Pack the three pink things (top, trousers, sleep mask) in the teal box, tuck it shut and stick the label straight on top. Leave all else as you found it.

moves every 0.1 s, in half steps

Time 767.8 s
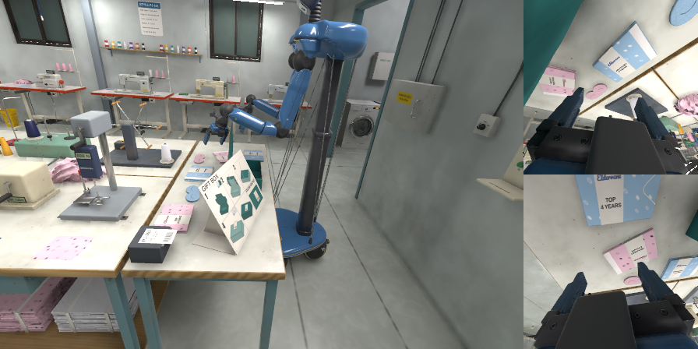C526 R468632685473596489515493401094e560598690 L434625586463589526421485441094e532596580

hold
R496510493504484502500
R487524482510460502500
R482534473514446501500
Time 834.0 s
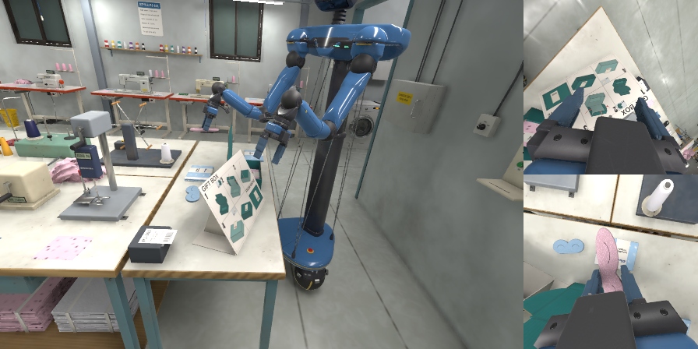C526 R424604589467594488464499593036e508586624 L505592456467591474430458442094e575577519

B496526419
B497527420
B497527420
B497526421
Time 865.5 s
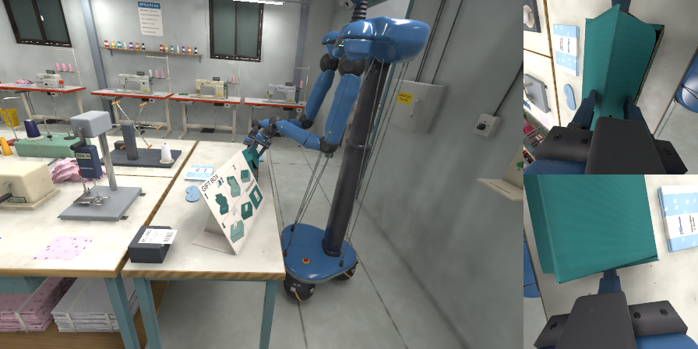C526 R483657614475588460404473500000e576595638 L495637579451587500587549500050e590598534

L499534499500498533500
L497532500499500520500
L494528500
L497526500501500501497
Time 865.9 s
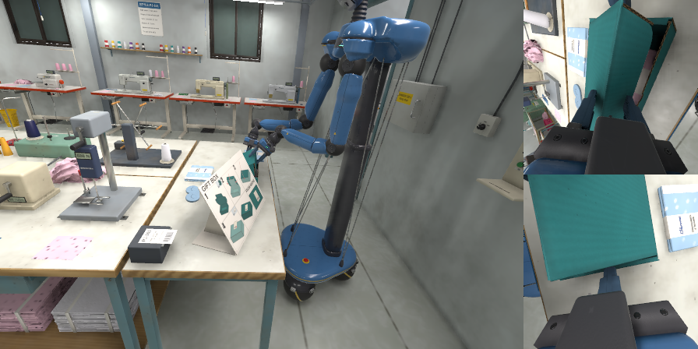C526 R483657614476588460404473500000e576595638 L495643579436577500577564500051e596598530

L501528499
L506530500500500500509
L510526499
L526516499
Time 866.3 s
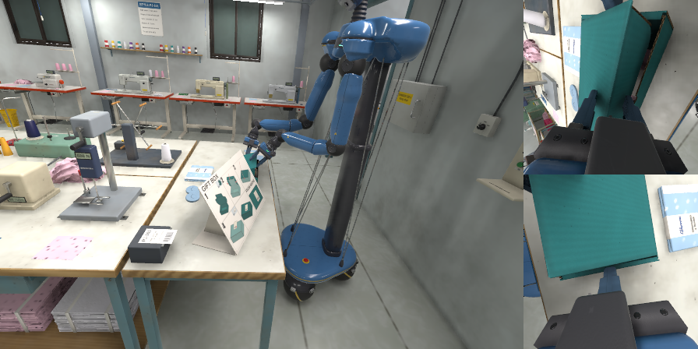C526 R483657614476588460404474500000e576595638 L496649579435576500576565500048e597598529

L540506499
L535516501
L521534500
L511542501
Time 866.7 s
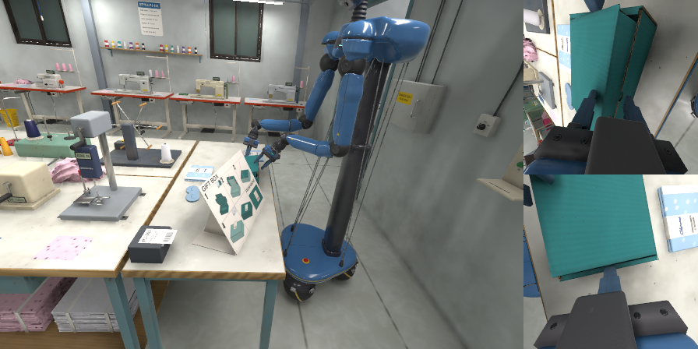C526 R483657614476588460404474500000e576595638 L503653579435576500576565500050e600598526

R501504501 L506540500
L503534500
L503528500
L503526500
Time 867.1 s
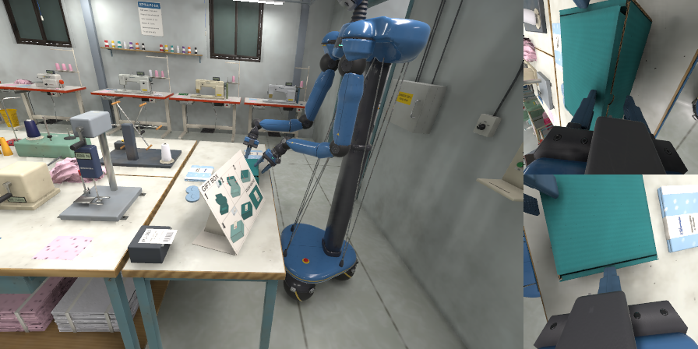C526 R483657614475588460404473500000e576595638 L504659579433575500575567500052e600598526

R501500504 L501518499499500493500
R506472524 L500482500
R512444543 L503448500
R512456532 L500448503
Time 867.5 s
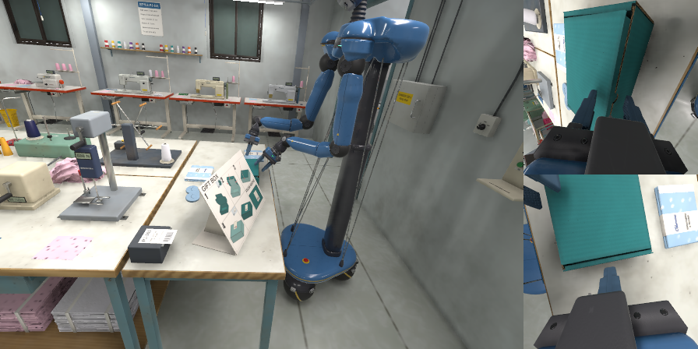C526 R484651619476588460404474500000e579596639 L503654579435576500576565500050e601598526

R506482510 L503478500
R503496500
hold
hold
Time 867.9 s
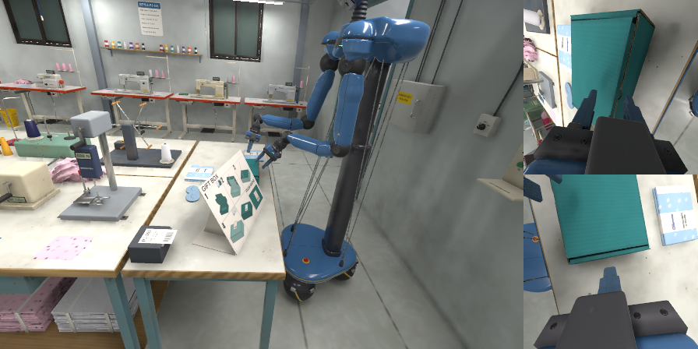C526 R485649620476589460404474500000e579596639 L504651579436576500576564500050e601598526

hold
R499500501 L499500501
R497500503 L499498501
hold
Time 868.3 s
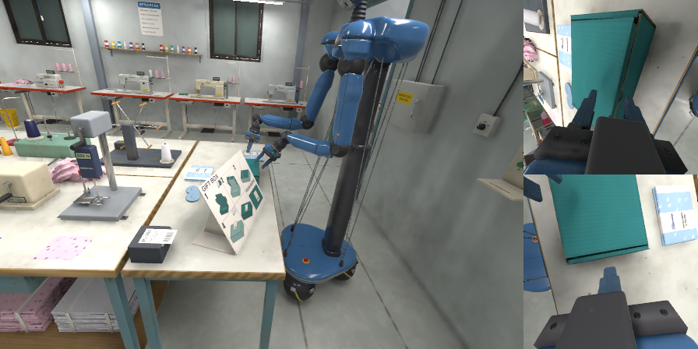C526 R485649620476589460403474500000e579596640 L503651579436577500577564500050e600598526

hold
L507522499
L513542496501498499500
L510540496
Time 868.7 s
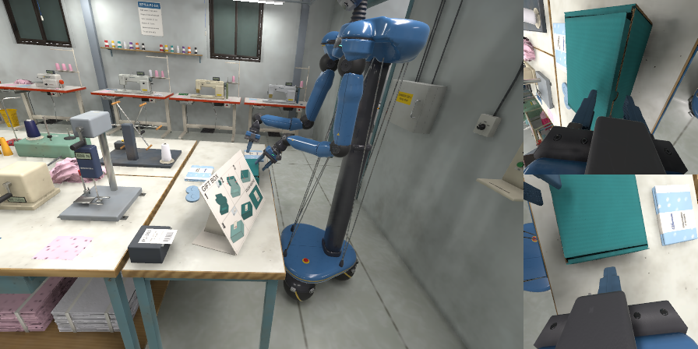C526 R484649620476589460403474500000e578596640 L505654579436577499577564500050e601598526

R500500500 L504530499
L501524501
L501526501500500500500
hold
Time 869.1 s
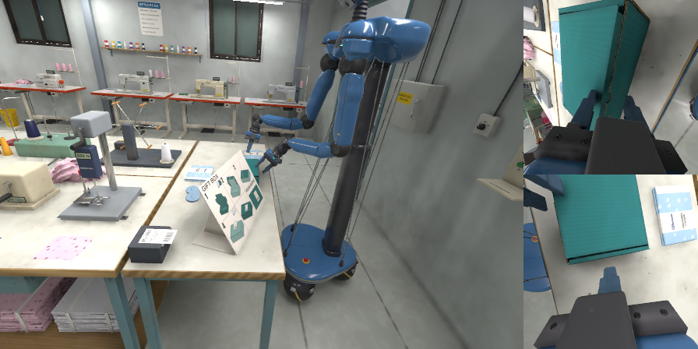C526 R485649620476589460404474500000e578596640 L505659579434575499575566502052e601598526

hold
L503524500
hold
R493500498499504499500 L503520500
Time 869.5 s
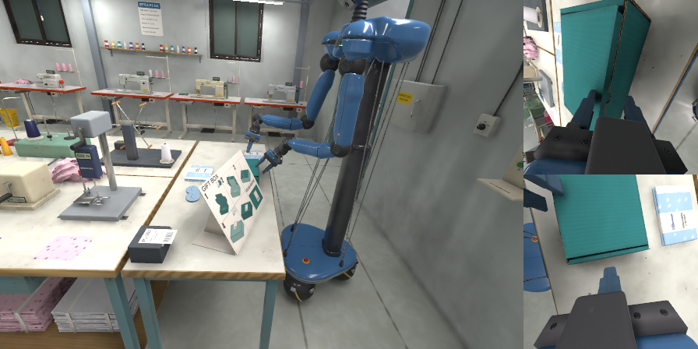C526 R485649620476589460404474500000e578596640 L505659579432574499574568501052e601598525

R474498483495522491500 L501500501
R452498468488542484500 L500478503501500489500
R443496460486550481500 L489470512501500483500
R444494459487550479500 L482478524501500477500
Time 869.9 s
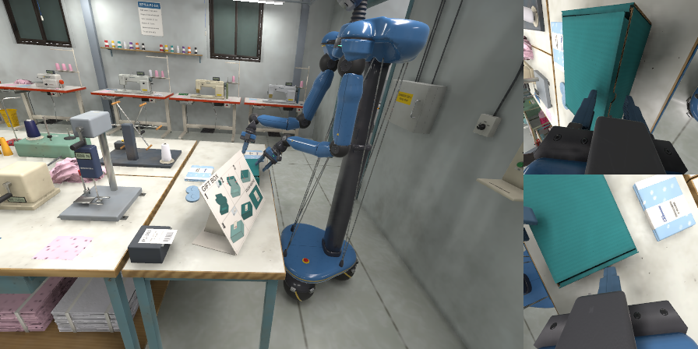C526 R478649615475588460404482522000e571594638 L505656579436577499577564502050e599598527

R447496459487550479500 L482488537500500476500
R446498460486552481500 L488496543500500473500
R446498460486552481500 L489498539500502476500
R447498462486552481500 L493500528500502482500
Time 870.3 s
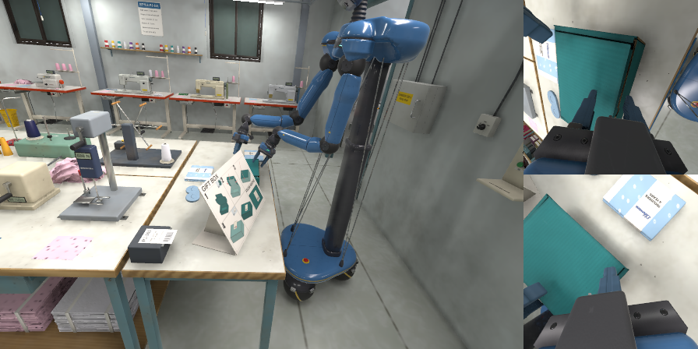C526 R464648605473588461422503562000e559589635 L501654588453588500588547501050e589598536

R448500460484552482500 L496500514501500489500
R453500459485552484500
R458506459485552484500
R463516461484550482500
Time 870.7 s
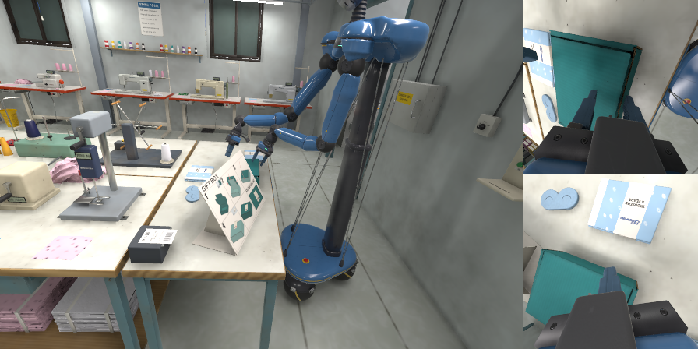C526 R453649596470588463454521586000e548583631 L500654590458591500591542501050e586597538

R473526460484550482500
R482534465487548482500
R500540479492530488500
R513536494
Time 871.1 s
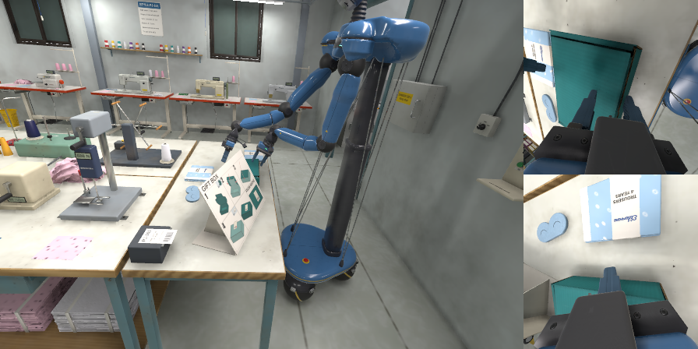C526 R449656589469588464486533593000e541576626 L500654590458591500591542502050e586597538

R518526500
R517514501
R511504501499500501500
hold
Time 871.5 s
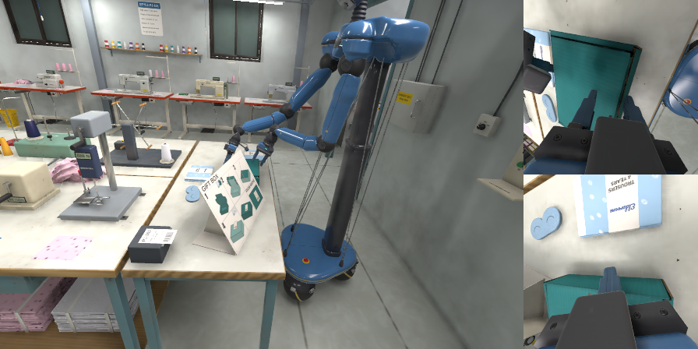C526 R452660589469588464487534593000e543579626 L501654590458591500591542501050e586597538

hold
hold
hold
hold
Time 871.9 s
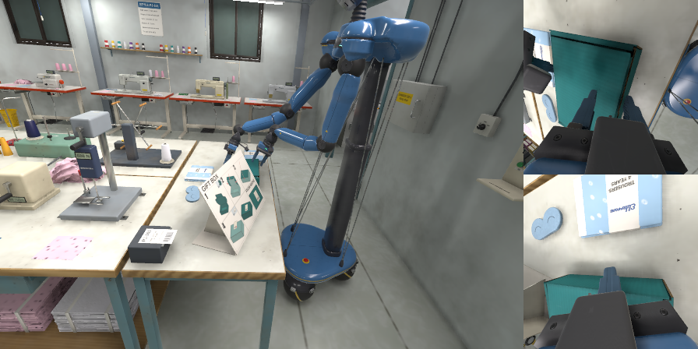C526 R452660589469588464487534593000e543579626 L500654590458591500591542502050e586597538

R503498500 L503498500
hold
L503500500
hold
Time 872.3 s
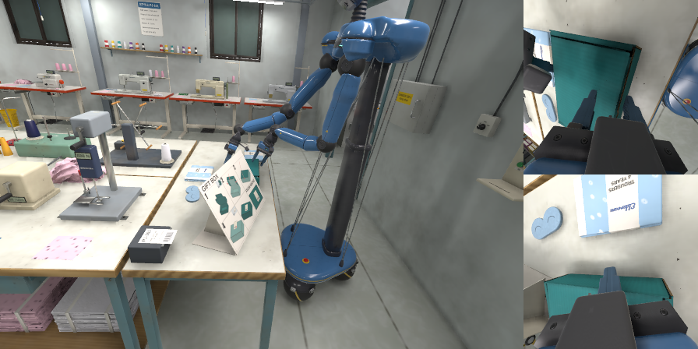C526 R453660589469588464487534593000e544579626 L501654590458591500591542502050e587597538

hold
R503500500 L496500498
R506500500 L492498500
L486498499
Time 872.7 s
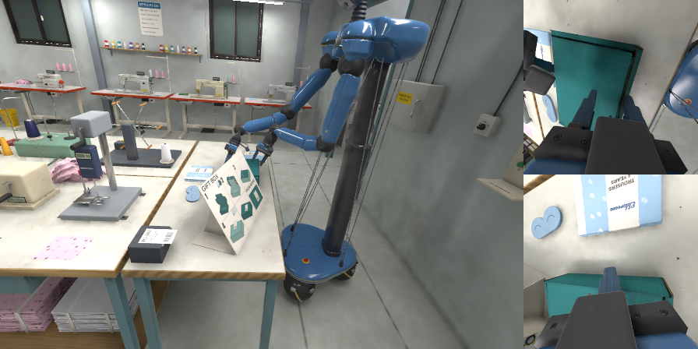C526 R453660589469588464486534593000e544580627 L500653590458591500591542501050e586597538

L483500499
R501500499 L489498499
L494494500
L496486501
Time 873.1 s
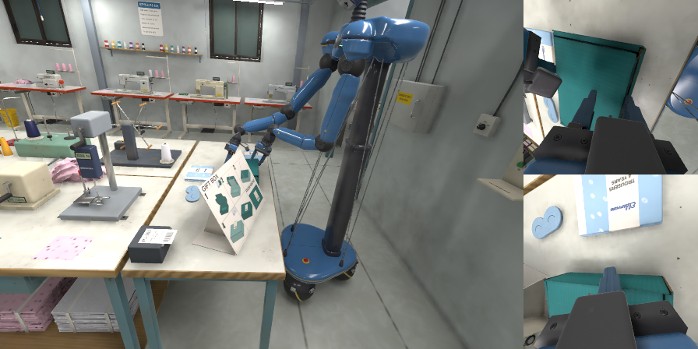C526 R453660589468588464486534593000e545580627 L498653590458591500591542502050e584597539

L497478500
L496474501
L496474501
L496474501
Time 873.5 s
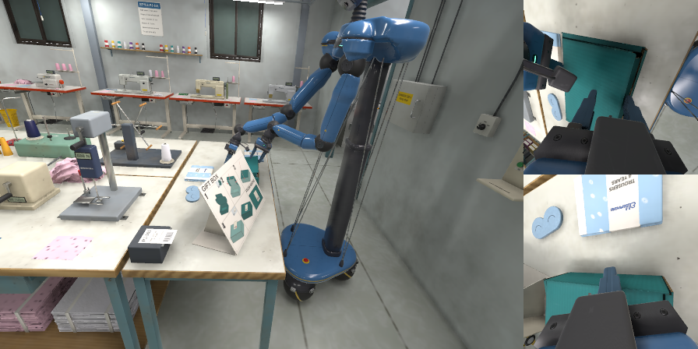C526 R453660589468588464486534593000e545580627 L497648590458591500591542502050e584597540

L494480500
L496488501
L500494500
L514496501
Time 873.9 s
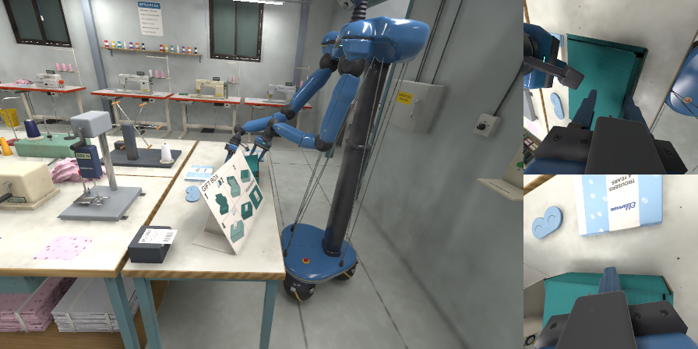C526 R453660589468588464486534593000e545580627 L497645590458591500591542502050e584597540

L525496501
L521498500
hold
hold
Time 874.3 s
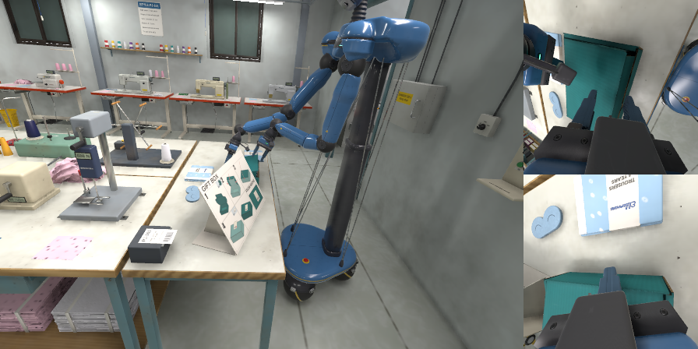C526 R453660589469588464486534593000e545580627 L501645590457591500590543501050e586597538

hold
R520468498510478502510 L505504482499498511504
R547436498518454502537 L512506462499498523508
R575432497521446503500 L517506456498500528500
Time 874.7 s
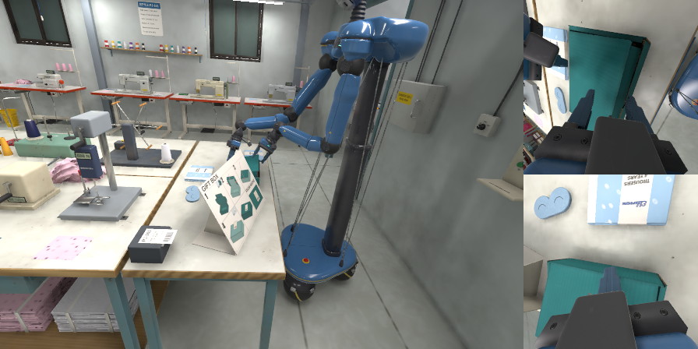C526 R458654589474590465471527592000e550583627 L501646586450587499587550502058e591598534

R596446497521444503540 L517504450500500527500
R608462498521444503540 L511504428499500517500
R612470499523444501540 L502504407500500506497
R613476501523444501540 L496506402
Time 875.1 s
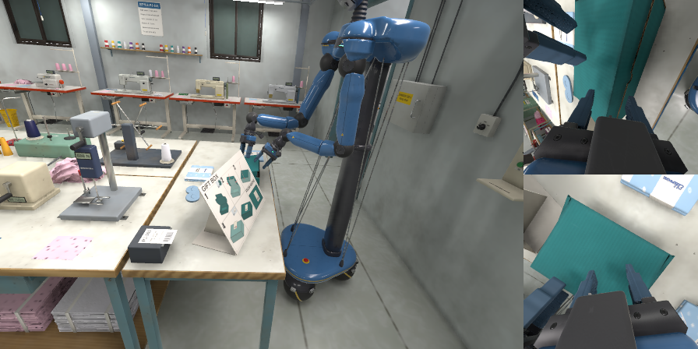C526 R481644588485595472435512575054e566592629 L504647570440580499580560502058e604597524

R615480499521444500536 L493510408
R618486500521444500500 L487518431
R615494502521444500500 L484522458500498503497
R607506503523444498500 L487516482498500510500
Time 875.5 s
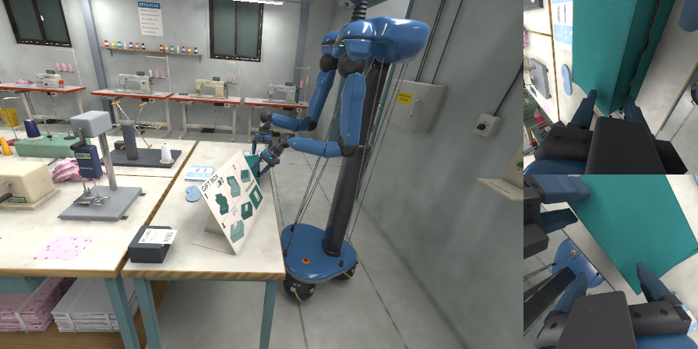C526 R509641589495599485407500538090e582596631 L500651554438579499579562502052e610597525

R596522503521444497500 L493506495499500517497
R576546502520444495500 L497500500499500520500
R555562499520450495500 L497498500499500517497
R528542499513470496500 L497500500499500511500
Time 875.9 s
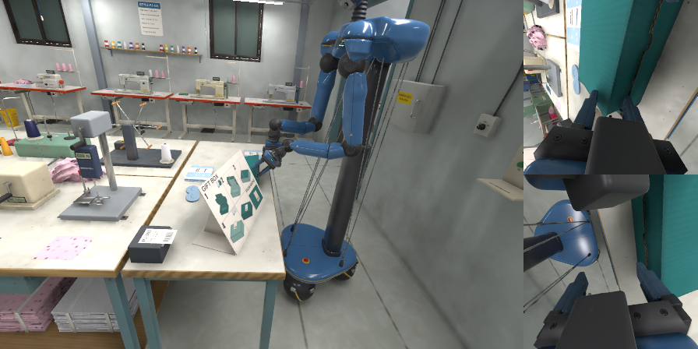C526 R524650589499600499400500502090e590598634 L500651554430571499571570501046e613596523

R508514500 L497500500500500503497
R500502500500498500500 L496500501500500500500
L499500501500500500497
hold
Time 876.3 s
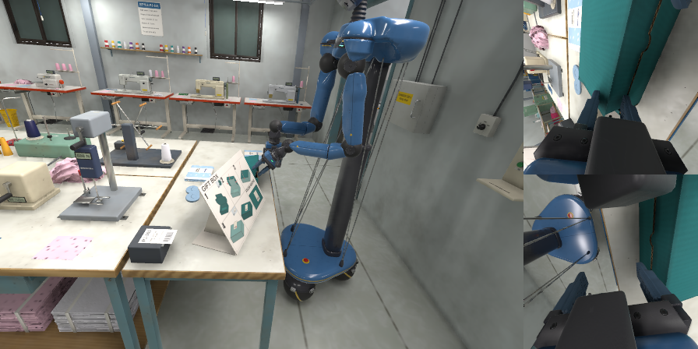C526 R525652589500600501400500498090e591598634 L500651554429570499570571501040e613596523

L500500500500500500497
R500498500
L500500500500498500497
hold
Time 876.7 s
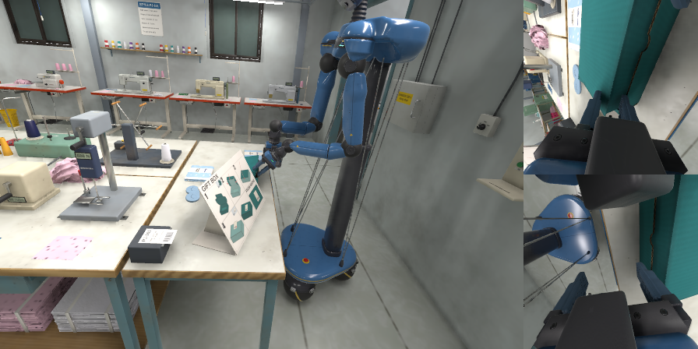C526 R525652589500600500400500498090e591598634 L500651554429570498570571502034e613596522

L499500501500500500497
hold
L497494500500500497497
L497488500500500494500
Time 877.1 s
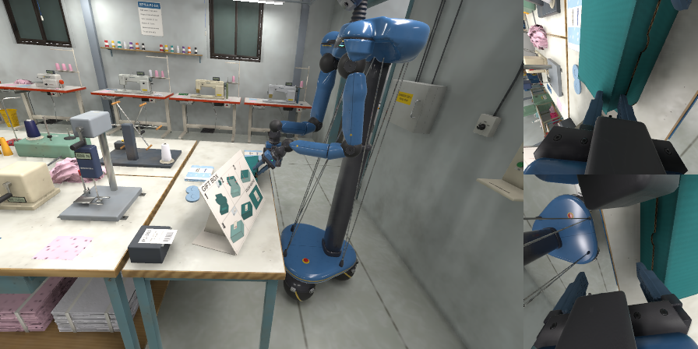C526 R525652589500600500400500498090e591598634 L500650554430571498571570502029e613596523

L497486500500500492497
L497486500501500489500
L496484498499500487497
L494484500501500489500
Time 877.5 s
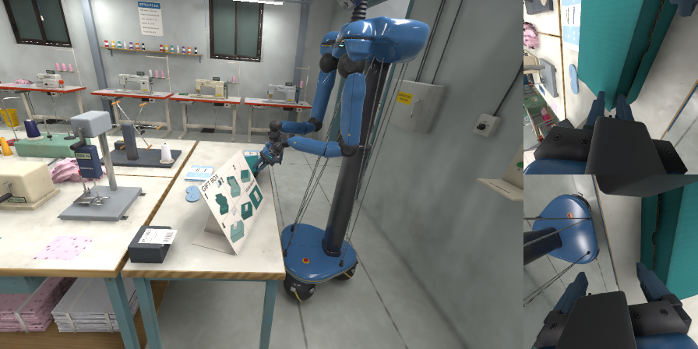C526 R525652589500600500400500498090e591598634 L499648554435576498576565501023e611596524

L496488501500500494497
L500496500
L503500500499500499497
hold
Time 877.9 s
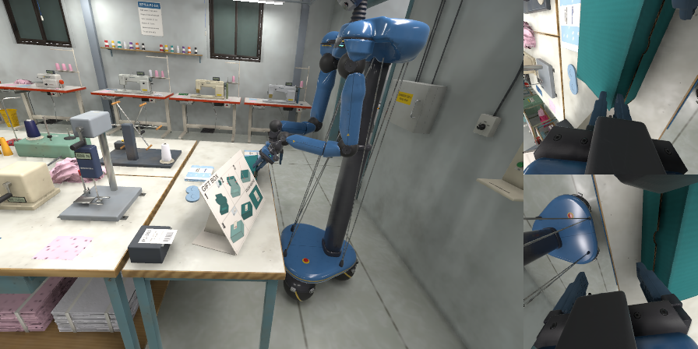C526 R524652589500600500400500498090e591598634 L499646554437578498578563501017e609597525

L500500500500500500497
hold
L500500500500500500497
hold
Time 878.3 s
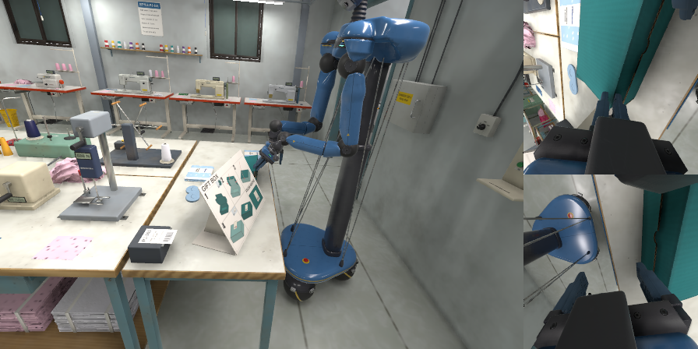C526 R525652589500600500400500498090e591598634 L499646554438578498578562501011e609597525

L500500500500500500497
hold
L500498500500500500497
hold
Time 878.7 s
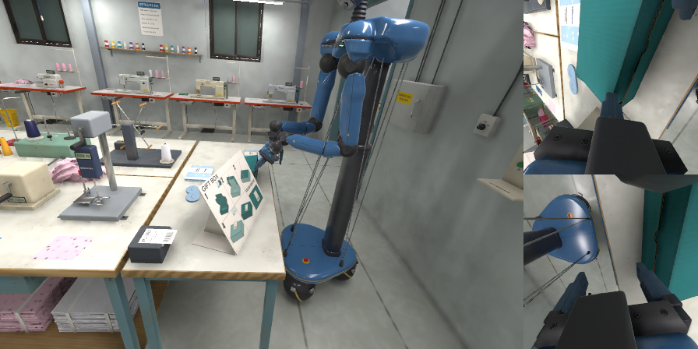C526 R525652589500600500400500498090e591598634 L499646554438578498578562501000e609597525

R498500504497500500494 L500500500500500500540
R478504536489500502500 L502498496500508497540
R455510575478500506500 L503496492502516493540
R441508596472500511500 L503498495503514495540
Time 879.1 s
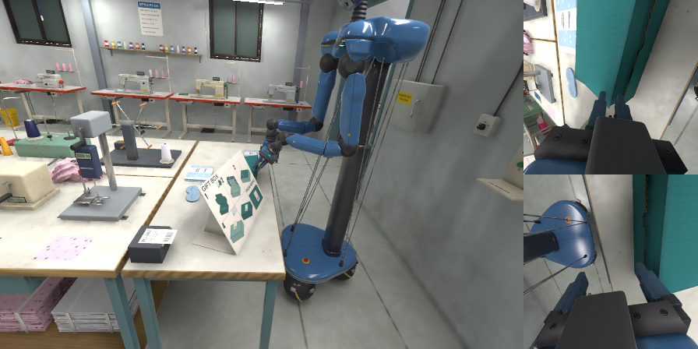C526 R518653600498599489400497498084e593598636 L499646553440580503580560496026e610597526

R436502597472502514500 L499504499501506499531
R424494584472504520494 L496508501
R408486566473504524500 L493508501
R400484544477506526494 L492508500
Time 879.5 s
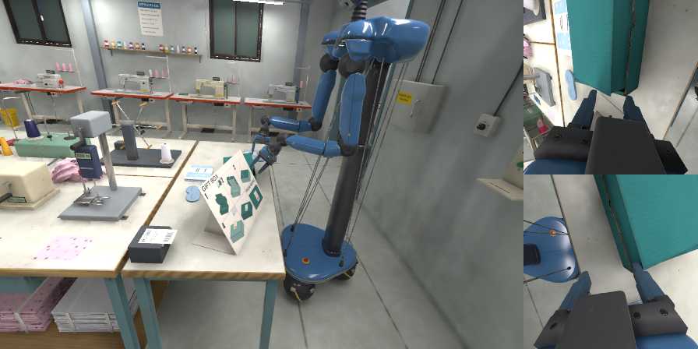C526 R500651617483593467402482502071e591598638 L498647553440580504580560495050e610597526

R404490524482506522500 L492510500499500499497
R435508499491504514494 L492512500
R469526480497502505500 L490512501
R490536474500502503494 L492512500500500500494
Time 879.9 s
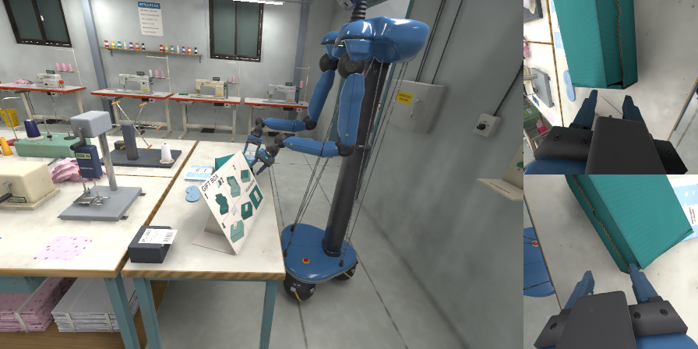C526 R488655616474589462403475506059e583597639 L496650553441580504580559495044e607597527

R495534480 L494510500501500501494
R499522490500500500494 L494506500501500504494
L496504501501500507494
R500500500500500500494 L496502501501498513494
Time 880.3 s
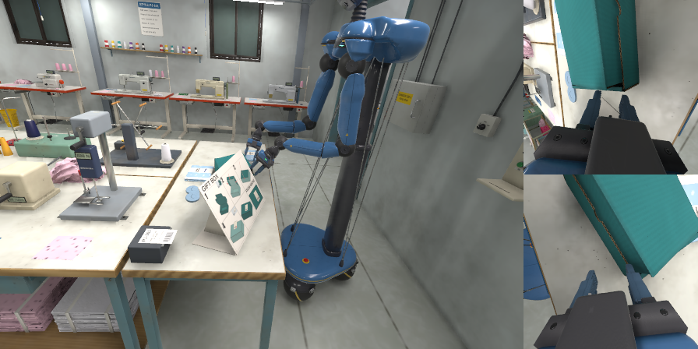C526 R488659614474589462404474506048e582597638 L495652553437578504578563496032e607597527

L494500500499498517494
R501500499500500500494 L497498500500500518494
L497498500502500517494
R500500500500500500494 L497498500501500513494
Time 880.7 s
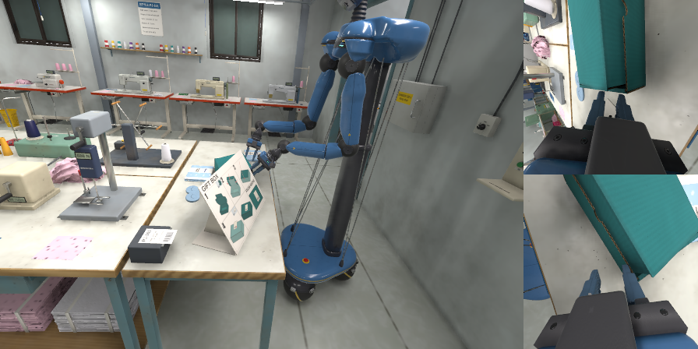C526 R488659614474589462404474506036e582597638 L494651553428569504569572496020e610597526

L499498499501500507500
R500498500500500500494 L500496500500500500500
L497490500500500494500
R501500501500500500494 L496484501499500490500
